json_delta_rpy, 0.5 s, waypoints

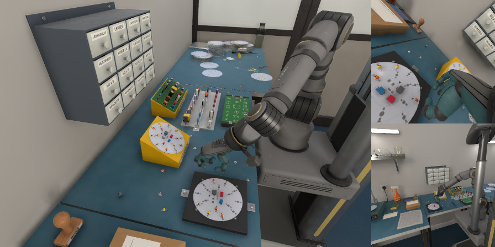R 339 297 44, 0 0 -100, 100 -6 0, 12, tips 15 22 91, 14 57 91, 5 36 62. Base. Camera 325 704 488, 18 -80 -58, -97 -22 1

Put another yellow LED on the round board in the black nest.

{"arm": {"position": {"x": 78.1, "y": -162.6, "z": 0.8}, "rotation": {"roll": 0.2, "pitch": 0.0, "yaw": 7.7}, "thumb": {"thumb_x": -0.4, "thumb_y": -0.8, "thumb_z": 0.5}, "index": {"index_x": -0.1, "index_y": -0.1, "index_z": -0.1}, "middle": {"middle_x": 0.0, "middle_y": 0.1, "middle_z": 0.2}}}
